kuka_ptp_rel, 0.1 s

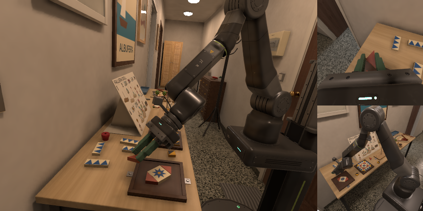R joints -23 45 91 137 6 40, 605 305 106, 66 36 -66, 48 -88 -1, 26. Torso joints 508. Camera 560 724 389, 0 -96 -29, -100 -3 9

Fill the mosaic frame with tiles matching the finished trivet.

PTP_REL {A1 0.09, A2 -0.25, A3 3.60, A4 2.28, A5 4.18, A6 -4.96}
GRIP(0.0)
